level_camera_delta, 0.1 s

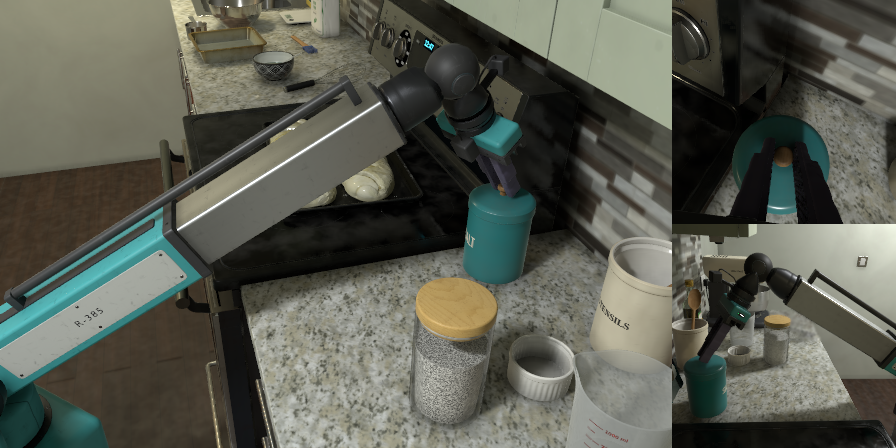R 275 515 923, 45 83 33, 59 0 -81, 20. Camera 685, -1 54 84, 100 1 0

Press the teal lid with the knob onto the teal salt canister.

R500505500500500500480
